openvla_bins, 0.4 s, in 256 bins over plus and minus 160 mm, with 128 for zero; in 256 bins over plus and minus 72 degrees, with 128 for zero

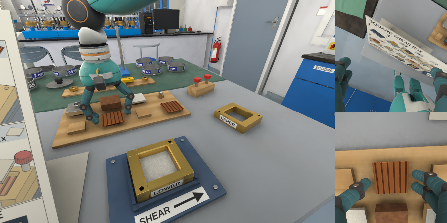R -157 5 402, 0 84 55, -92 22 -32, 68, tips 0 -43 146, 12 42 147, -12 42 146. L -428 -161 -58, 0 84 55, 69 -39 60, 126, tips 0 75 145, 12 -74 147, -12 -74 147. Base. Head -46 33. Camera 258, 0 -84 -54

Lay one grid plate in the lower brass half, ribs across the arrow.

128 132 131 128 128 128 133 128 130 128 128 126 128 128 127 128 128 128 128 128 128 128 255 128 128 128 128 128 128 128 128 128 128 128 128 128 128
